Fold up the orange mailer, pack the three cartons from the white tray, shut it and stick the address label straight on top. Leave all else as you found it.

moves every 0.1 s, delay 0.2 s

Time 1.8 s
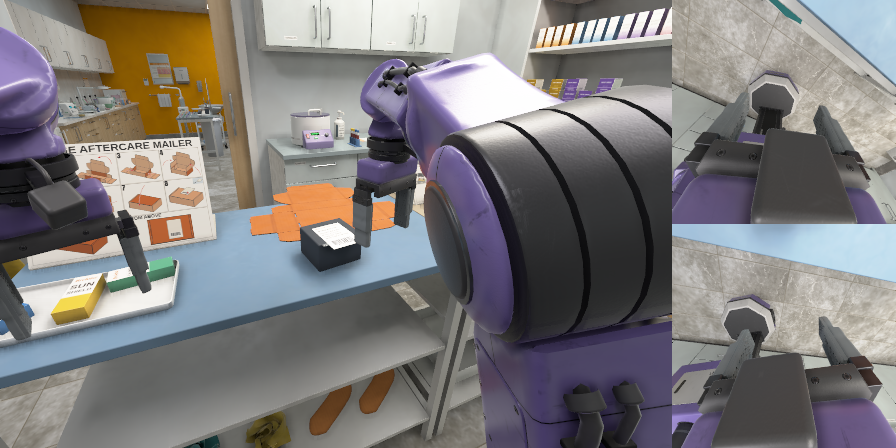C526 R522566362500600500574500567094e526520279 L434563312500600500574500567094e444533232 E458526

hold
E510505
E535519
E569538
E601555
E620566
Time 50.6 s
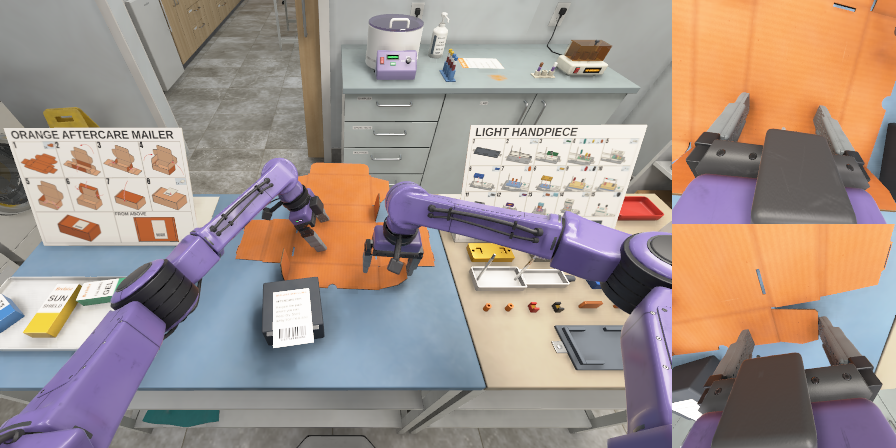C549 R531653343495600500600505496094e600583296 L493662374542591498496500400094e434608301 E500549

R461486504500499505500e480499510
R460494504500499505500e479502511
R465504504500500506500e482508508
R473514504500500507480
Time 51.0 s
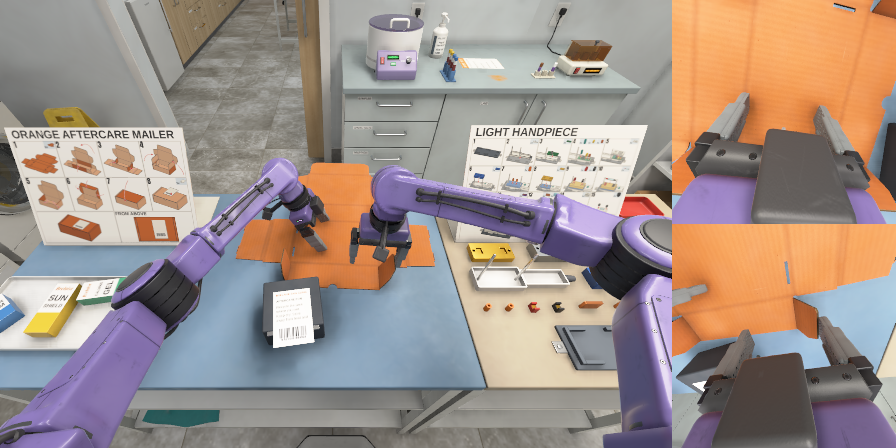C549 R523646343494600500600506496094e596580299 L493661374542591498496500400094e434608301 E500549

R484524503500500508500
R493532503500499509465
R502537502500500507500
R503531502501500506480
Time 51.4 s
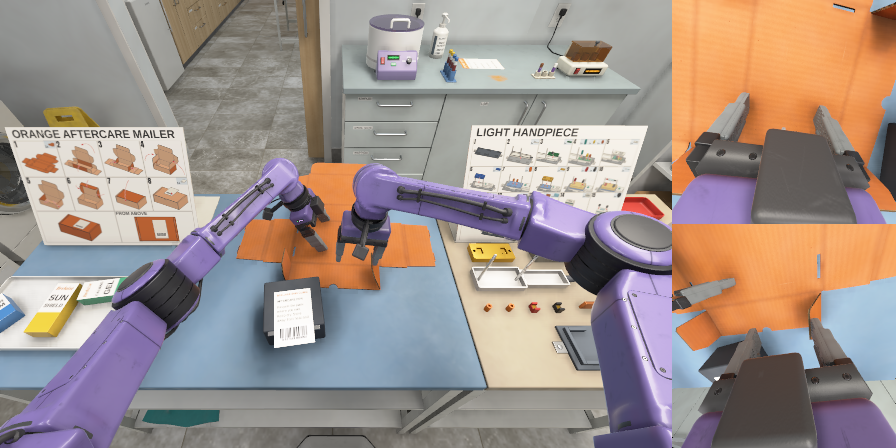C549 R513648344488599500599512496058e592584301 L494662374543590498496500400094e435608301 E500549

R501526502e505517496
R498522502500500502500
R498517502
hold
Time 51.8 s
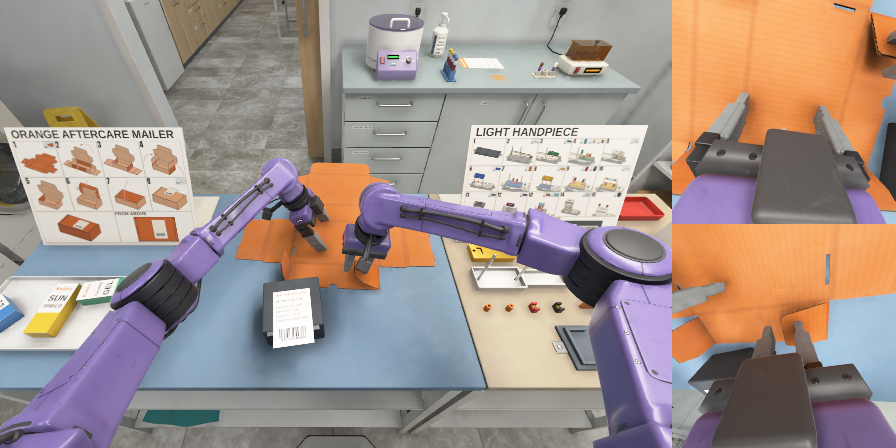C549 R513657343482598501598518496030e593588300 L493661374543590498496500400094e434608300 E500549

R502494502
R507477502
R516463502500500499500e515481495
R523458501500499498500
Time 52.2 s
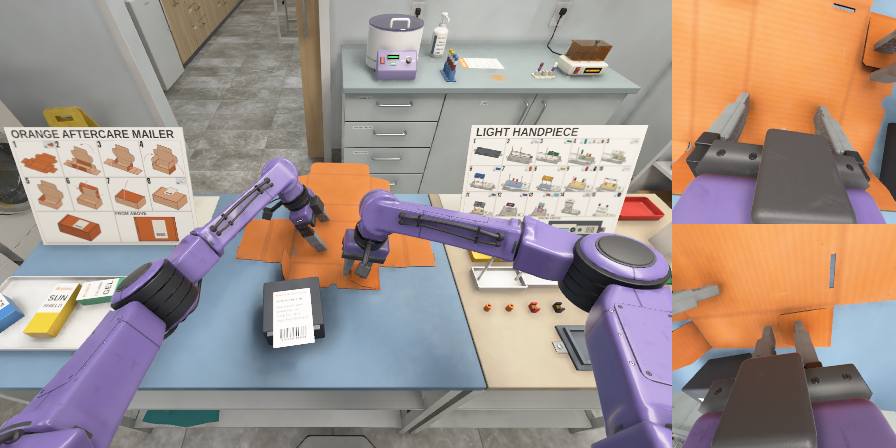C549 R513660344481598501598519496030e593590299 L494661374543590498496500400094e434608300 E500549

R519464501501492497500
R510472502502484497500
R501483502502478496500
R496492502503475496503e492498504
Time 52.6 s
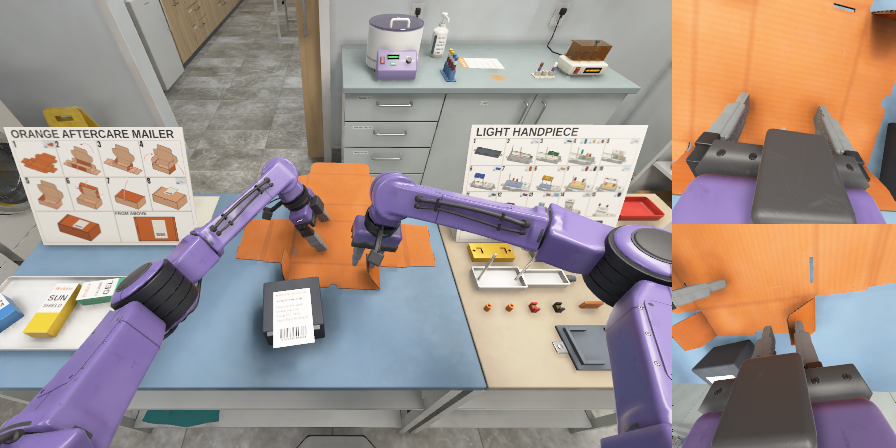C549 R519647343482598502598518498030e598584298 L493661374543590498496500400094e434608300 E500549

R495499502503475496500e492502504
R494502501503475496500e493506503
R493503502503475496500
R492504502504475497503
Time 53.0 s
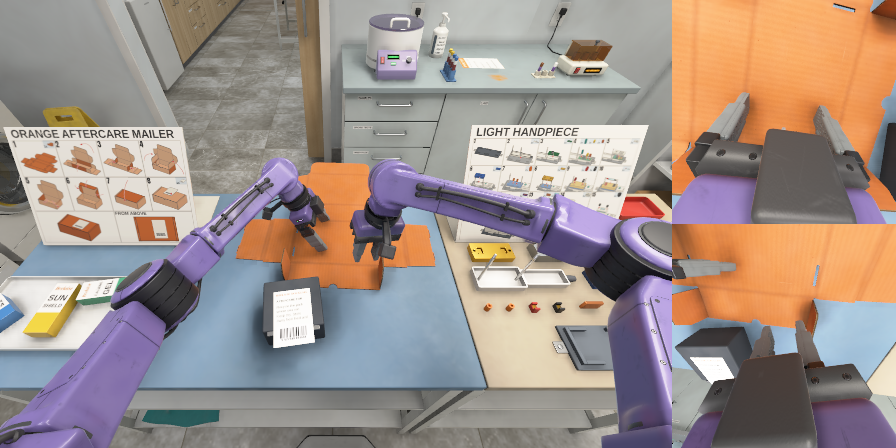C549 R518643343486599501596513524033e597582298 L494661374543590498496500400094e434608300 E500549

R492505502504475497500
R493505502504475497500
R493504502504475496500e492507503
R494505502503477496500e492506503
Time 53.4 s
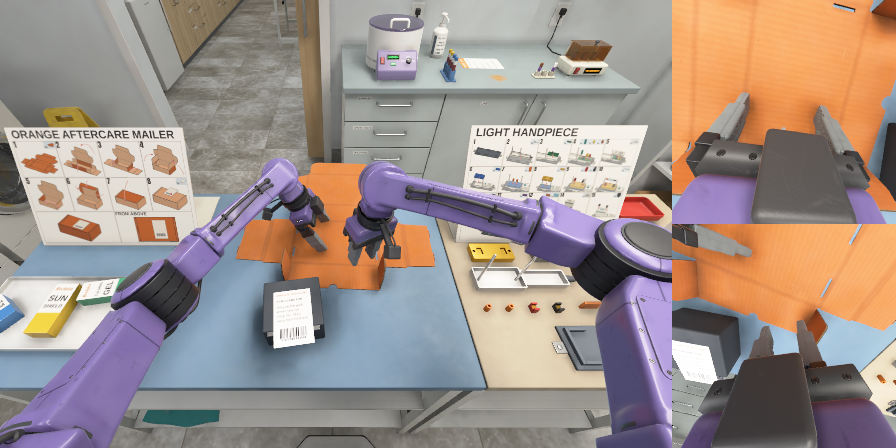C549 R516644343490599502586508550036e594584300 L494662374543590498496500400094e434608300 E500549

R495504502502483497500e494506502
R498503502501491499503e497503501
hold
hold
